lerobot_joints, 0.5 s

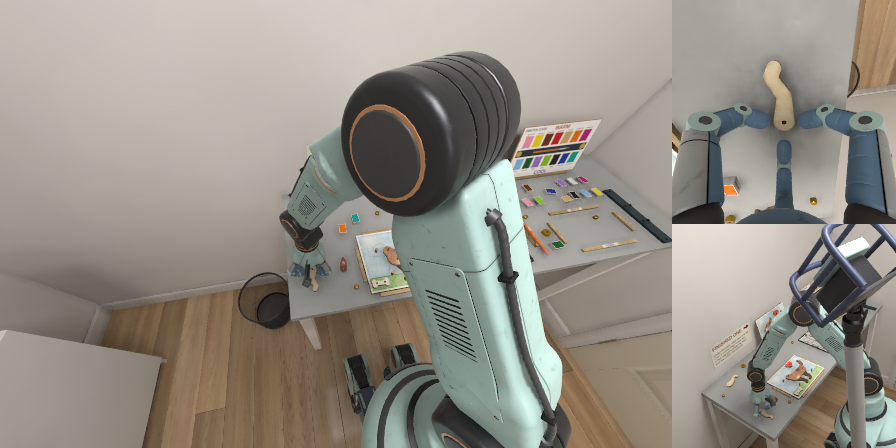R joints -28 26 118 -9 28 -14, 351 205 18, 0 0 -100, 65 76 0, 35, tips 0 -25 132, 22 13 132, -22 13 132. Torso joints 228. Base. Camera 46 195 665, 57 -12 -81, -21 -98 0
{"j1.pos": -28.1, "j2.pos": 25.9, "j3.pos": 117.8, "j4.pos": -9.3, "j5.pos": 28.1, "j6.pos": -13.6, "grip.pos": 24, "thumb_x.pos": 0.0, "thumb_y.pos": -25.3, "thumb_z.pos": 132.4, "index_x.pos": 22.0, "index_y.pos": 12.6, "index_z.pos": 132.5, "middle_x.pos": -21.9, "middle_y.pos": 12.9, "middle_z.pos": 132.1, "t1.pos": 227.9, "forward.pos": 0.0, "left.pos": 0.0, "turn_left.pos": 0.0}

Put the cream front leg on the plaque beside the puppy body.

{"j1.pos": -27.9, "j2.pos": 27.6, "j3.pos": 117.7, "j4.pos": -9.8, "j5.pos": 26.4, "j6.pos": -13.2, "grip.pos": 19, "thumb_x.pos": 0.0, "thumb_y.pos": -21.3, "thumb_z.pos": 132.4, "index_x.pos": 18.0, "index_y.pos": 10.6, "index_z.pos": 132.5, "middle_x.pos": -17.9, "middle_y.pos": 10.9, "middle_z.pos": 132.1, "t1.pos": 228.0, "forward.pos": 0.0, "left.pos": -0.1, "turn_left.pos": 0.0}
